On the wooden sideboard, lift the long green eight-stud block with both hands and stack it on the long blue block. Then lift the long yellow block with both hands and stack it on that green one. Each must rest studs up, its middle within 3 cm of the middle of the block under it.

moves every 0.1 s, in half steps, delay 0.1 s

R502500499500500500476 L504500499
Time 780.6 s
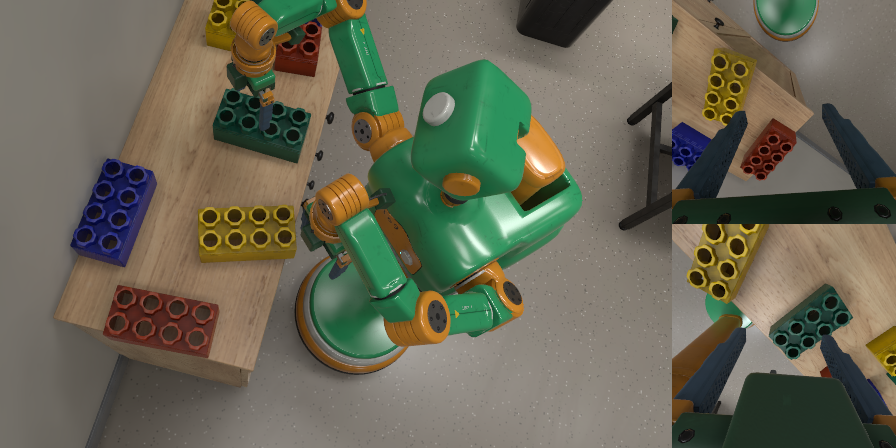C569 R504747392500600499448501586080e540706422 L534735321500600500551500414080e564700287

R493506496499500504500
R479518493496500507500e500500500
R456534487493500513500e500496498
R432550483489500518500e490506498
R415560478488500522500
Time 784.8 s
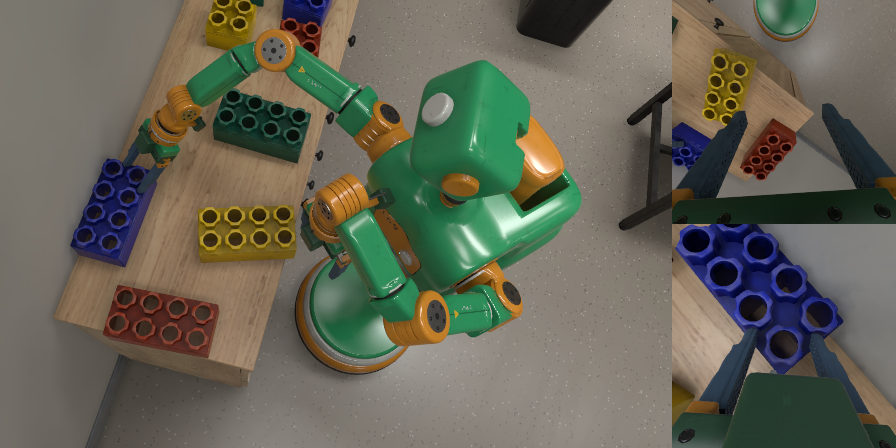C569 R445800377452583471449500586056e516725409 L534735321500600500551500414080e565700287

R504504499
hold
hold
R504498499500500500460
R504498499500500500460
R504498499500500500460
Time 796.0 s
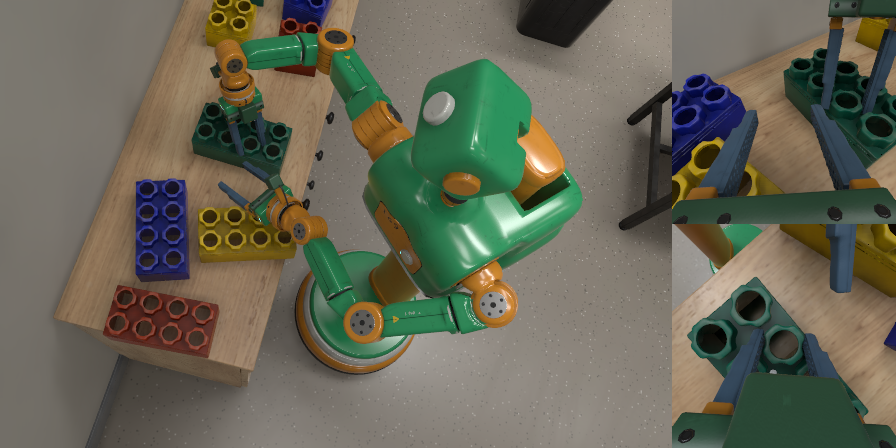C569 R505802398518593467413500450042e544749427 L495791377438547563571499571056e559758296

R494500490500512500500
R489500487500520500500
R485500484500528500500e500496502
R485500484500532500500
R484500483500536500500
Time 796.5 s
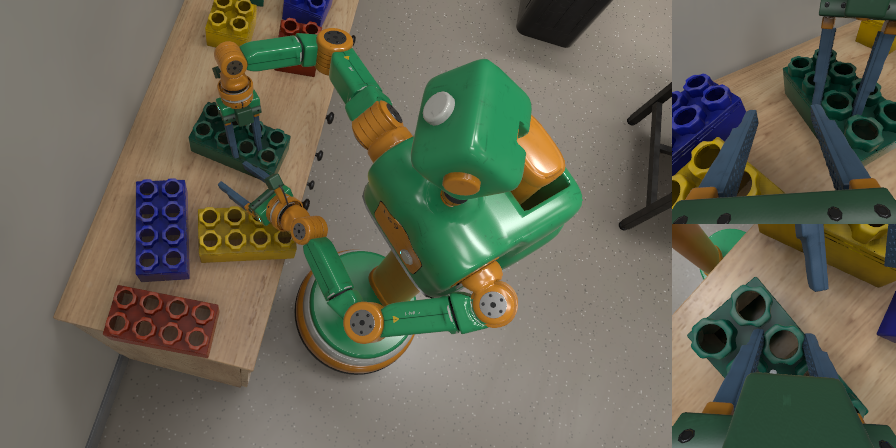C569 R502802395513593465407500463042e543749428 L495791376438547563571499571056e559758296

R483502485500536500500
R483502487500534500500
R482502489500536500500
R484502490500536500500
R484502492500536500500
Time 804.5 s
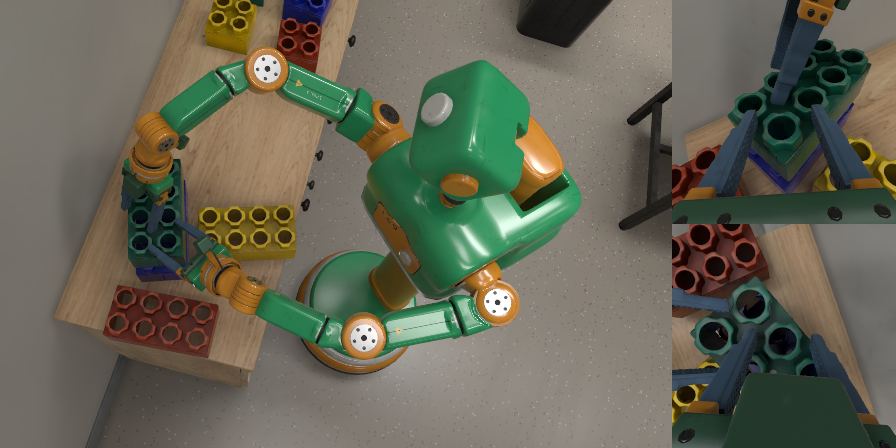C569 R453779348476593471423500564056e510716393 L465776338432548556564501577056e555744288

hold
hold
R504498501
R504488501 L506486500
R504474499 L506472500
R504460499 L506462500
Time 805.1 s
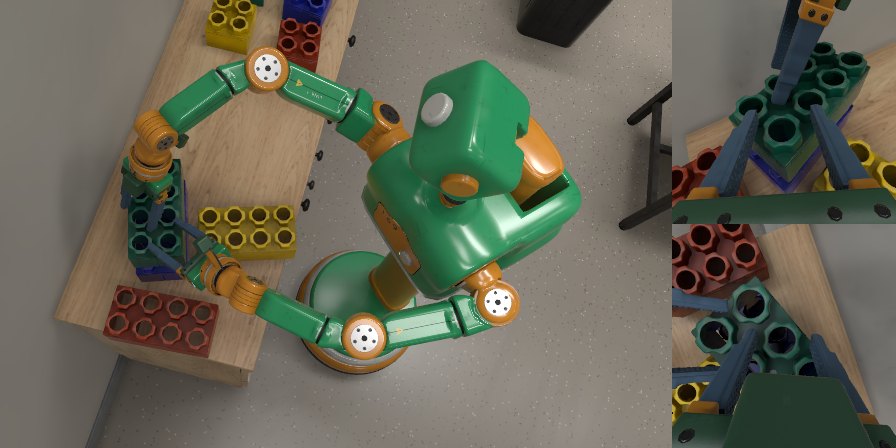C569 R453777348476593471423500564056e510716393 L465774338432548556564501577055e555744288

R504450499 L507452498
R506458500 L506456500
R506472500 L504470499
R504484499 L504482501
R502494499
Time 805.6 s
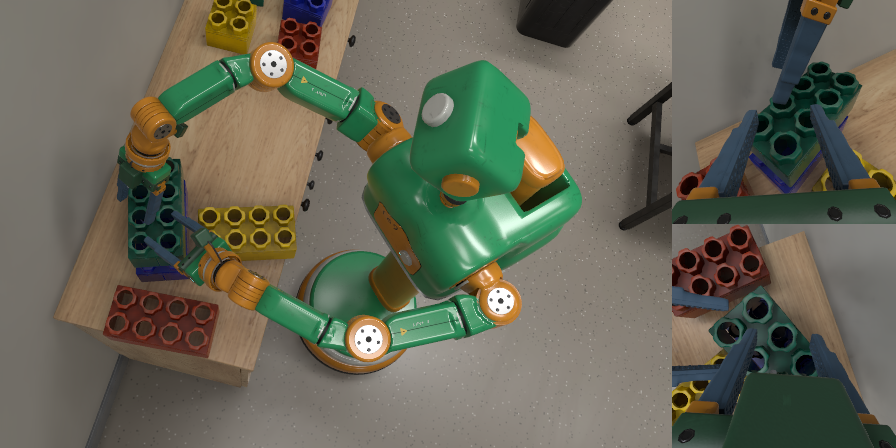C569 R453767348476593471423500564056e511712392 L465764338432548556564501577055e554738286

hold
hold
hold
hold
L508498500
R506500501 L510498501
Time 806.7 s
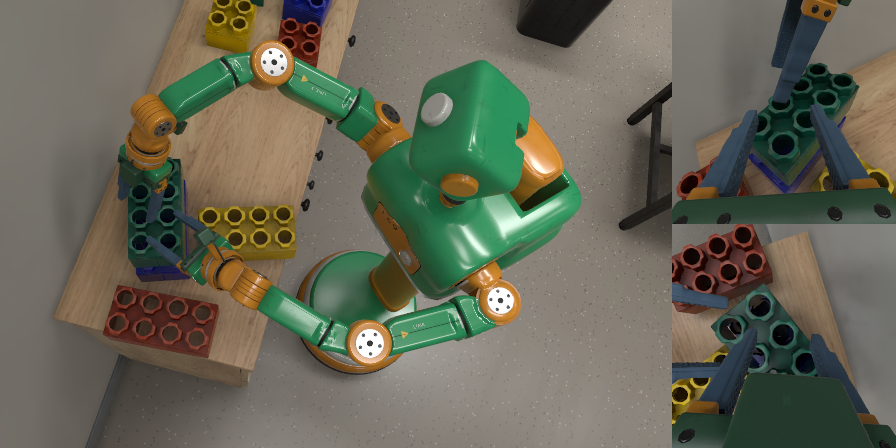C569 R454766348478593471420500560056e511712392 L467764338432547556564501577055e554737284

R556480508512452501500 L549498492
R565488510512444501500 L562510491
R571500512512440501500 L567520488
R575514515515436500500 L571530489
R575528515515436500500 L570538491502502500500
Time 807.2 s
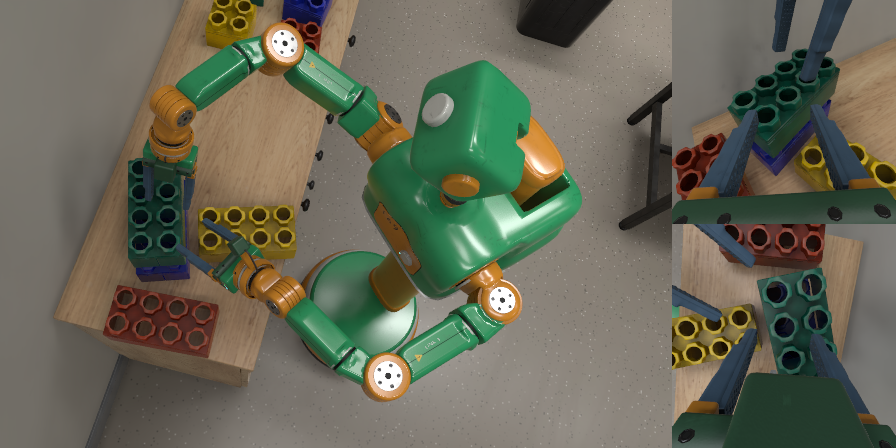C569 R470763351490596473401493514056e515710399 L481766335432547556564501577055e561735271

R573542514515436500500 L568546490
R572552516515436500500 L568552490
R568564515515436498500 L564558491
R564572516515438498500 L558560492
R554576514515442500500 L551558492
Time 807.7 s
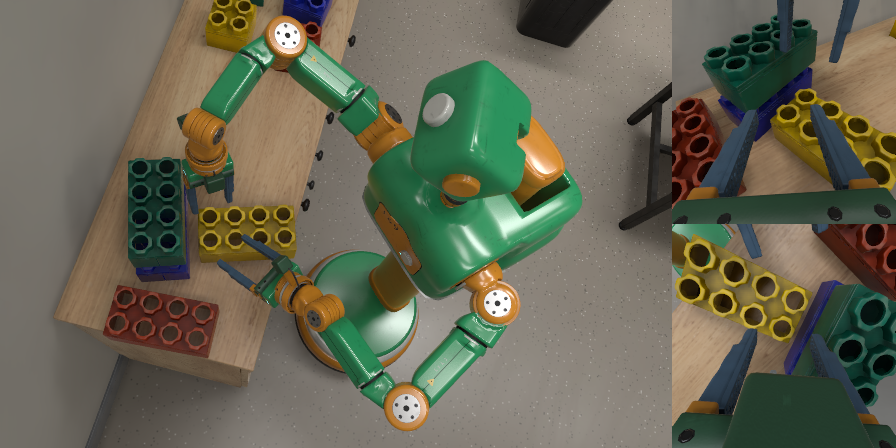C569 R488778355502599484411495454056e516714406 L498780332432546557564501577055e572748261

R545574511512448501500e490508489 L543554494
R531558508508460500500e491500485 L530542495
R519540505504474499500e493496486 L519528497500500498500
R512520503502488499500 L511514499
hold
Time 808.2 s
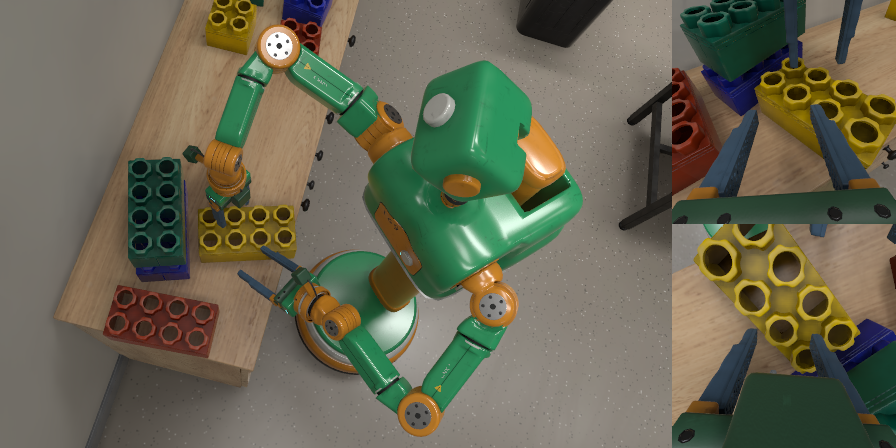C569 R497794357506600494435500424056e514716404 L506791331432546557564500577055e581758259

hold
hold
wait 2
R500500500 L500500500
L498500500
hold
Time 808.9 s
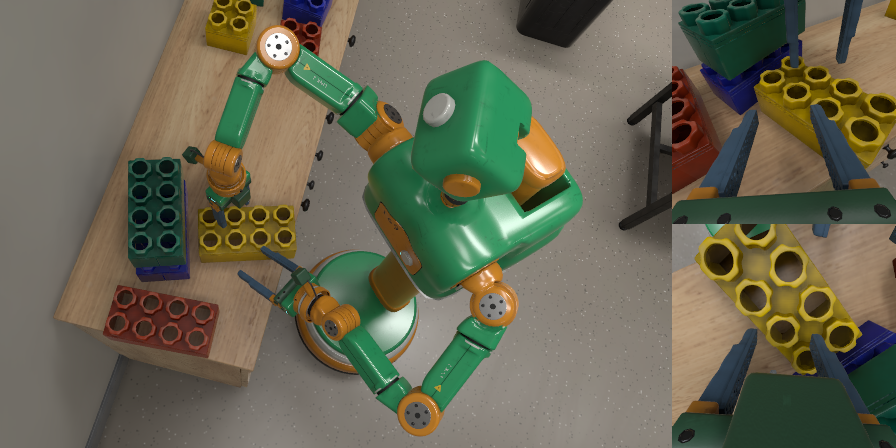C569 R497794357506600494435500424056e514716403 L506792331432547557564500576055e581758259

R502498499
hold
R504500499
R504504499
R504508499
R504510499
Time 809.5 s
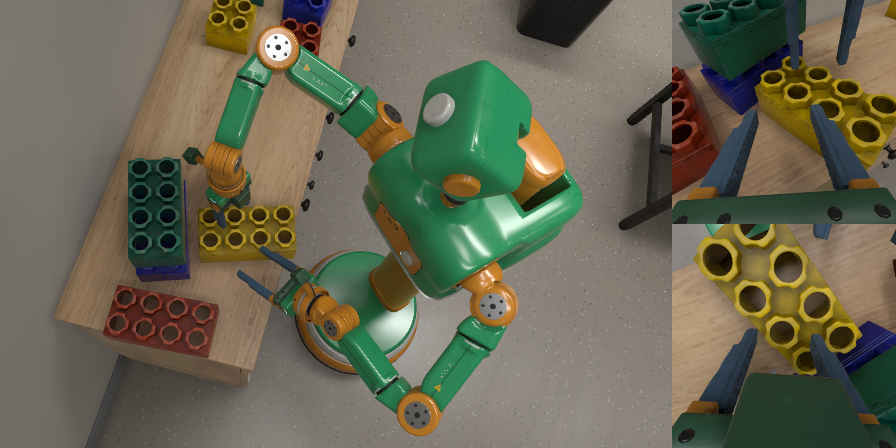C569 R497795357506600494435500424056e514716403 L506792330432547557564500577055e581758259

R506510500e498498493
R506508500e498492491
R504508499e498492491
R502510499
R502510499
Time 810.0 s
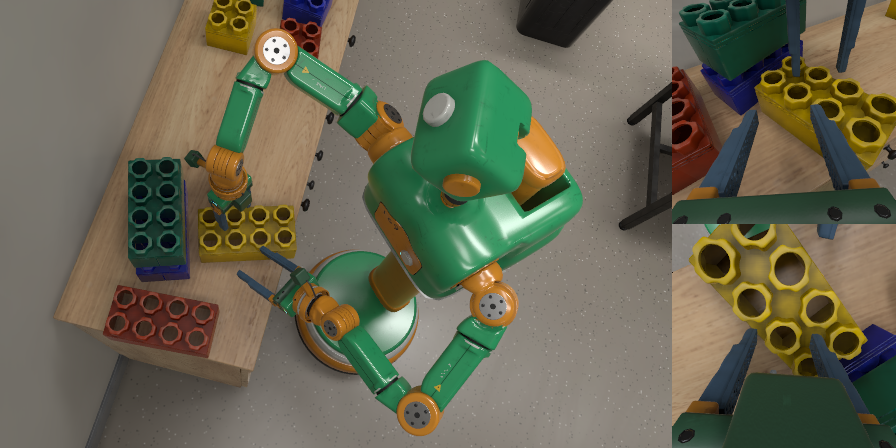C569 R498798357507600494435500424056e514715402 L506792330432547557564500577055e581758259

R504510499
R504510499
R502510499
R502510500
R502508500
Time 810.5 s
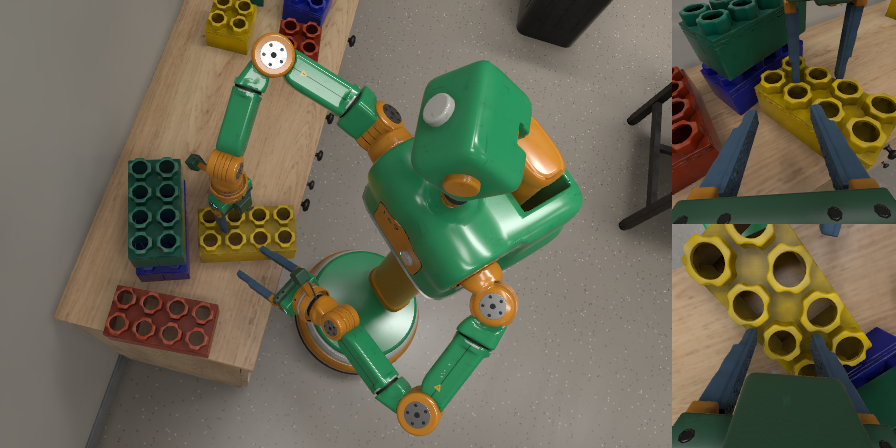C569 R498801357507600494435500424056e513716400 L506792331432547557564500577055e581758259

R502508500
Re498496491
R504502499
hold
hold
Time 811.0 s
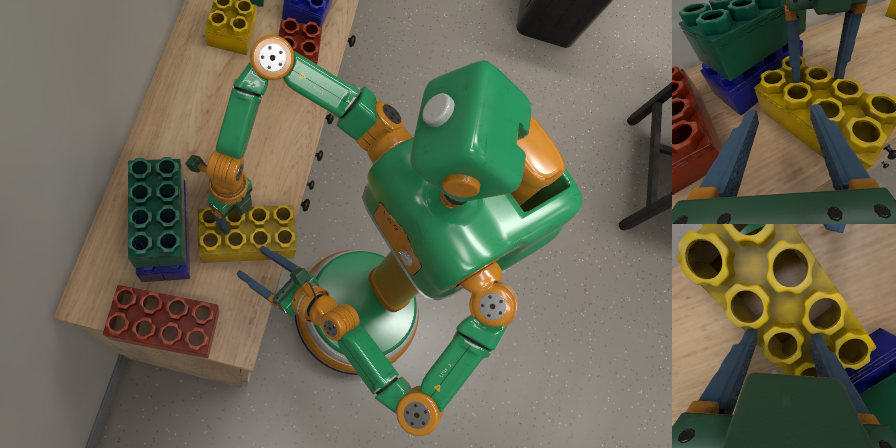C569 R498802357507600494435500424056e512716399 L506792330432547557564500577055e581758259

R502498500500500500460
R502498500500500500460
R502498499500500500460
R502500499500500500490
R504500499500500502490
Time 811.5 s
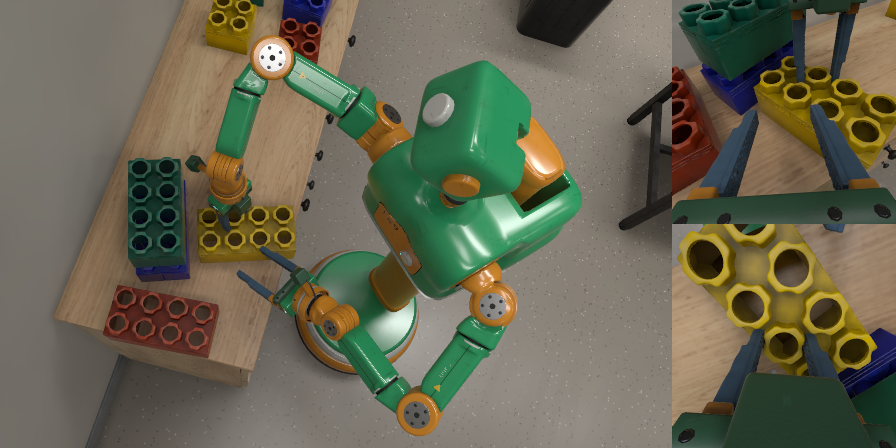C569 R498802357507600495435500424042e512716399 L506792331432547557564500576055e581758259

R504498499500500502490
hold
hold
R502500500500500500500
hold
hold
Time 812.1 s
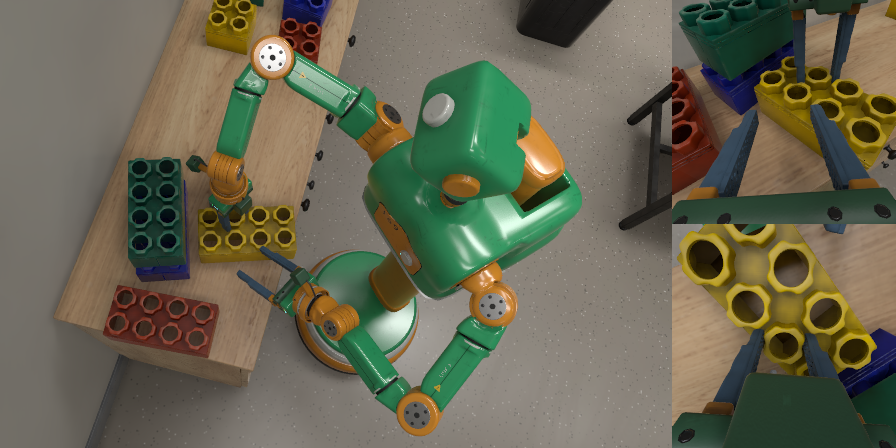C569 R498802357506600495435500424042e512716399 L506792331432547557564500577055e581758259

hold
R505500497500506500500
R509500496500512500500
R514500495500520500500
R516500494500526500500
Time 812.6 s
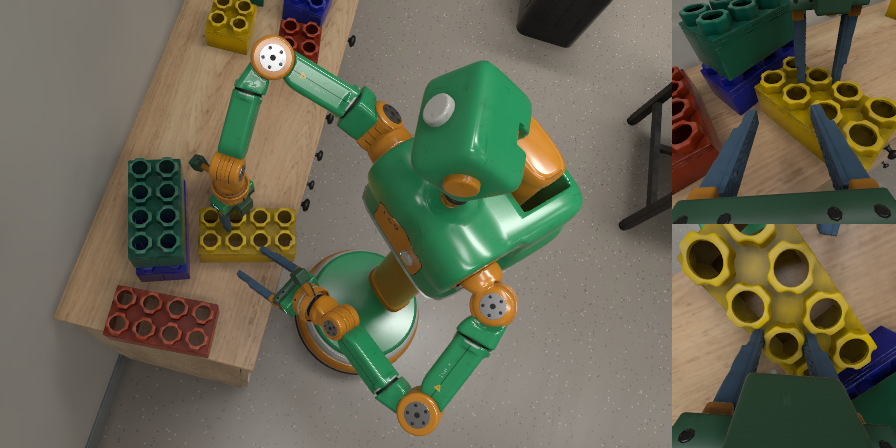C569 R499802356506600494430500428042e512716399 L506792331432547557564500576055e581758259

R517500492500532500500
R518500492500536500500
R518500492500534500500
R516500494498534500500
R514502495498536501500
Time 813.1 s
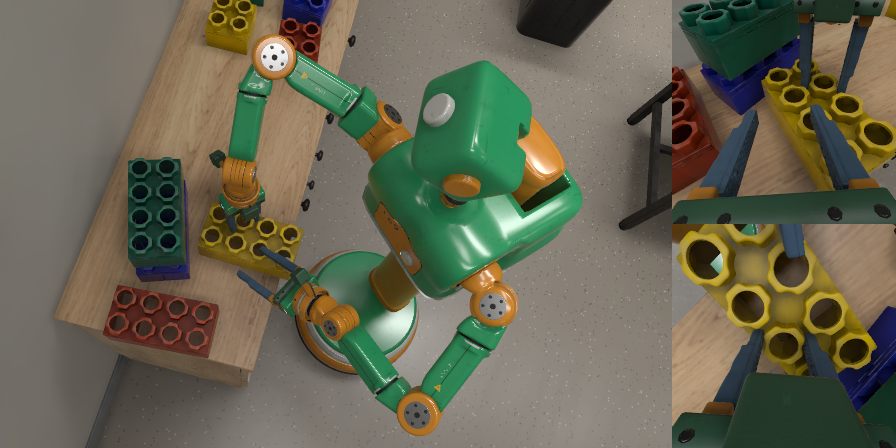C569 R503802354504600493411500454042e513714398 L506792331432547557564500576055e581758259

R514502495500536500500
R513502497500536500500
R511502499500534502500
R508502500498534501500
R506502500498534501500
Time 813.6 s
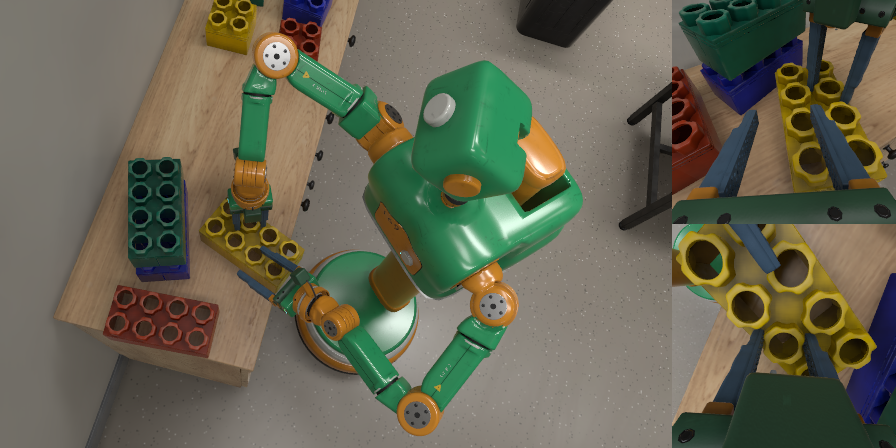C569 R506802354501600492401500486042e513712398 L506792331432547557564500576055e581758259

R506502500500536500500
R504502501500536500500
R504502501500536502500
R504502501500536502500
R502502500500536502500
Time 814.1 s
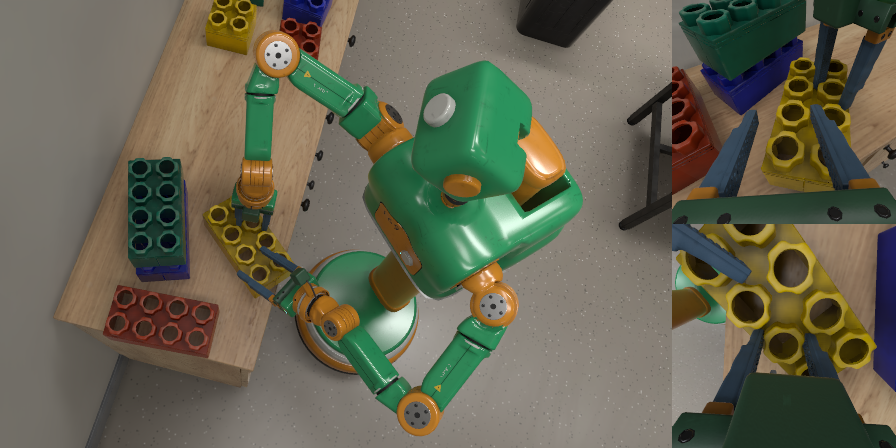C569 R507802354498600492402500520042e514711398 L506792330432547557564500576055e581758259

R502502500500534502500
R501502502500534500500
R500502502500536500500
R500502500500534502500
R500502500500530502500
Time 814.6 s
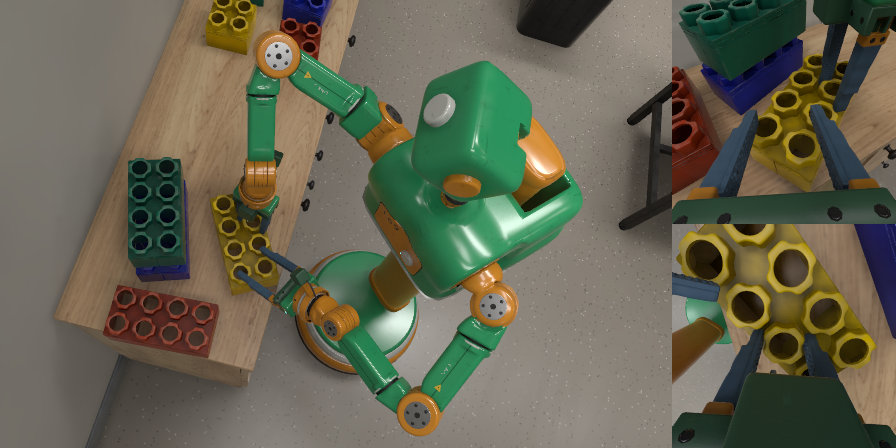C569 R507802354496600493415501552042e514710397 L506792330432547557564500577055e581758259

R500502500500522502500
R500502500500514502500
R500502500500508500500
hold
hold
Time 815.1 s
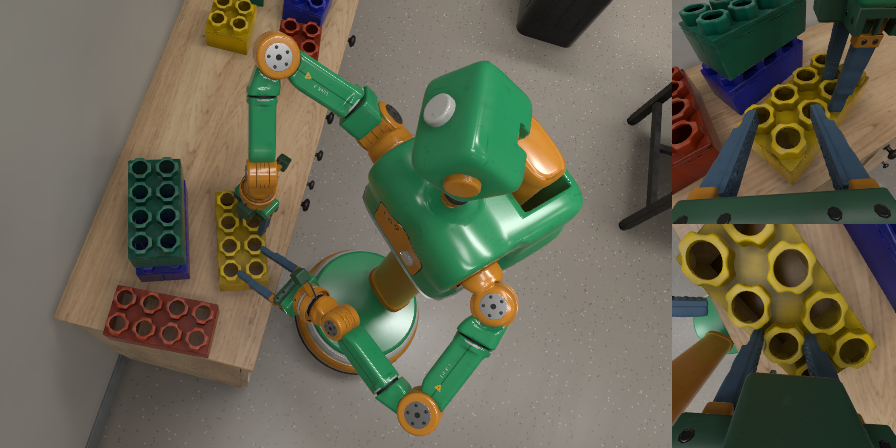C569 R507802354496600493423501564042e514710397 L506792330432547557564500577055e581758259

hold
L504508501
L503516503
L503518503
L504518501
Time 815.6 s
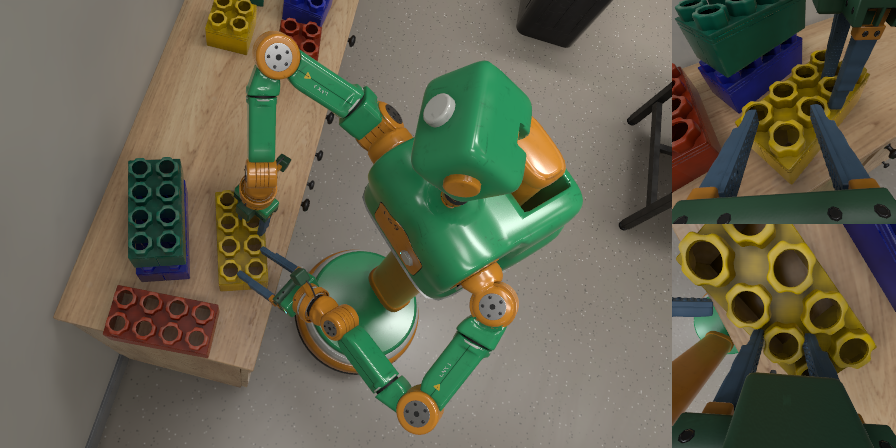C569 R507802354496600493424501564042e514710397 L506794331432547557564500576055e581759260

L502518499
L502516499e508518508
L502514499
L504512501
L504508501
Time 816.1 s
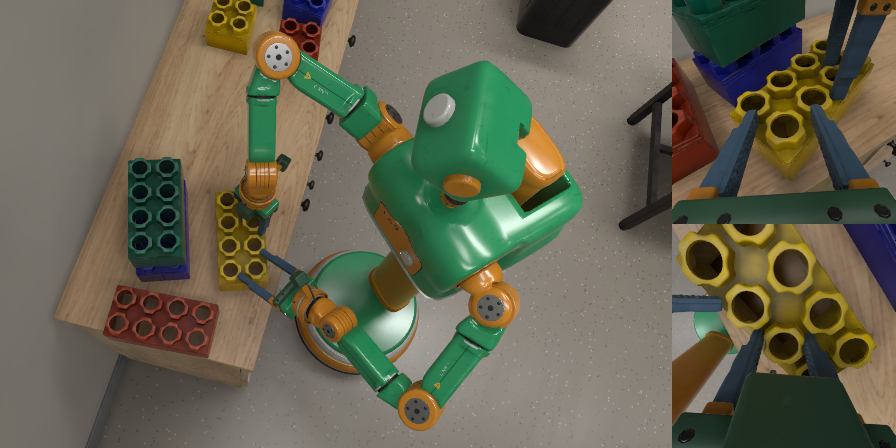C569 R507802354495600493424501564042e514710397 L506798331432547557565500576055e583763262

hold
hold
L502500499500500500460
L502500500500500500460
L500500500500498500460
L502498500500500500490
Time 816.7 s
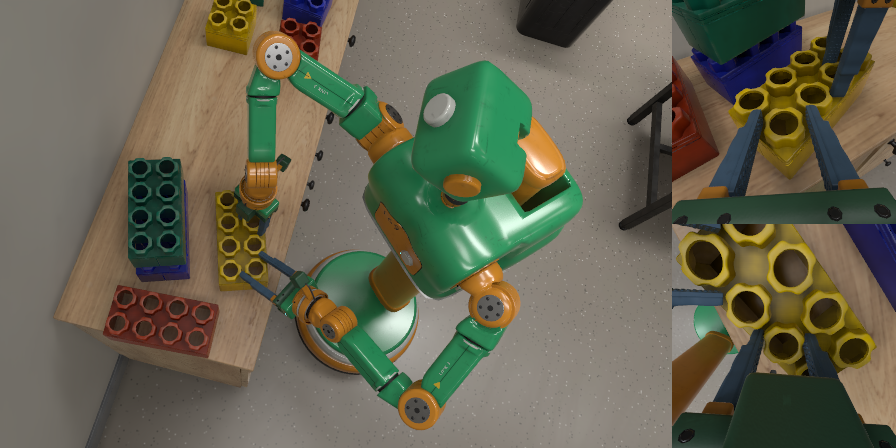C569 R507802354495600493424501564042e514710397 L506799331432547557564500577043e583763262

L502498500500500500490
L502498500500500500490
hold
hold
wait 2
R502484500 L502482500
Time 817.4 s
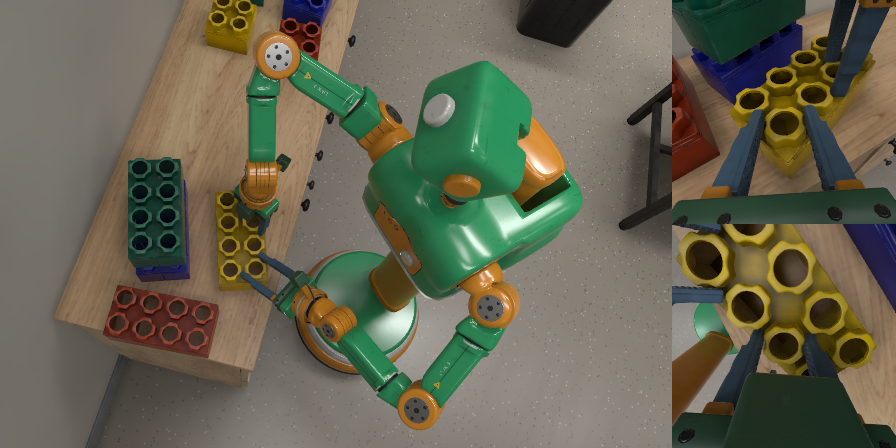C569 R507802354495600493424501565042e514710397 L506799331432547557564500577042e583763262

R502464500 L502462500
R504440499 L504440499
R504420499 L504420499
R504408501 L504406499
R502400500 L502400499
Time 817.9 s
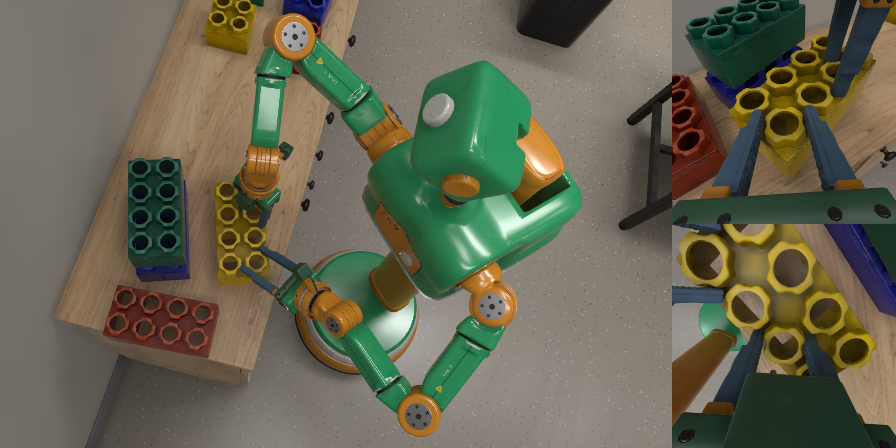C569 R507787354495600492423501564042e519705402 L506784331432548556564501577042e581758259

R502398500 L500398498e478440488
R500398500 L496400499e477434492
R483404502 L480404499e473436501
R460414502 L457416499501498502500e468444513
R433440504 L429442503
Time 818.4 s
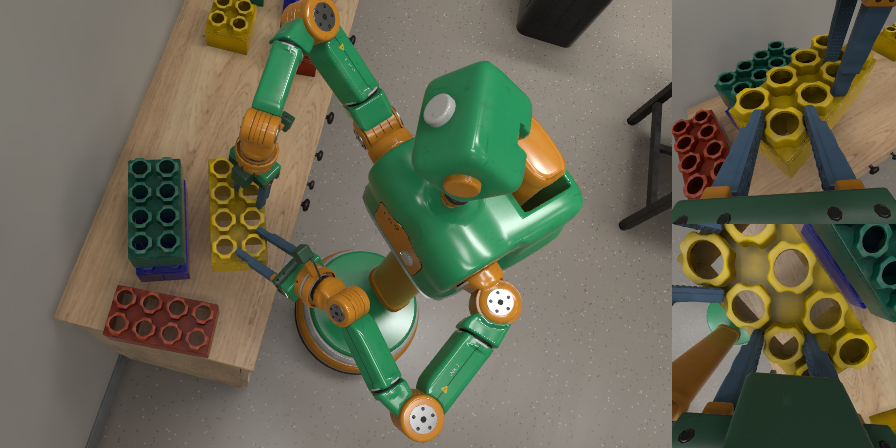C569 R503760354495600493423501564042e527699406 L503756331433548557565500576042e574741257

R411466502 L406468503
R401486502500500502500 L396486503
R401494502 L398496505
R407498501499498504500e460524447 L404502505
R422504499e460534447 L417508504
